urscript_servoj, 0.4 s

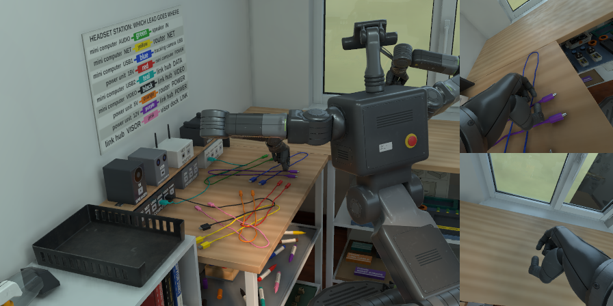R joints 139 81 -100 140 -107 102 -61, 398 -336 268, 35 21 -91, 52 -86 0, 6, tips 17 32 107, 18 62 108, 7 43 74, -10 40 66, -21 39 60. L joints 104 59 -120 128 -127 35 -127, 400 133 17, -11 -13 -99, -79 61 1, 7, tips 17 -31 106, 18 -62 108, 6 -44 75, -10 -40 66, -21 -40 60. Torso joints 185. Base. Camera -1319 1108 907, 85 -36 -38, -41 -91 -6
servoj([2.4287, 1.4156, -1.7419, 2.4493, -1.8659, 1.7784, -1.0674]) # right
rq_move(239) # right
set_thumb([0.017, 0.032, 0.107]) # right
set_index([0.018, 0.062, 0.108]) # right
set_middle([0.007, 0.043, 0.074]) # right
set_ring([-0.010, 0.040, 0.066]) # right
set_little([-0.021, 0.039, 0.060]) # right
servoj([1.8220, 1.0228, -2.0949, 2.2409, -2.2232, 0.6102, -2.2232]) # left
rq_move(237) # left
set_thumb([0.017, -0.031, 0.106]) # left
set_index([0.018, -0.062, 0.108]) # left
set_middle([0.006, -0.044, 0.075]) # left
set_ring([-0.010, -0.040, 0.066]) # left
set_little([-0.021, -0.040, 0.060]) # left
set_torso([0.185])
set_base([0.000, 0.000, 0.0000])

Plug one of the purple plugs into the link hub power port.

rq_move(238) # right
set_thumb([0.018, 0.031, 0.106]) # right
servoj([1.7503, 1.0082, -2.0883, 2.2221, -2.3281, 0.5943, -2.1678]) # left
set_thumb([0.017, -0.031, 0.107]) # left
set_index([0.017, -0.062, 0.108]) # left
set_little([-0.021, -0.039, 0.059]) # left
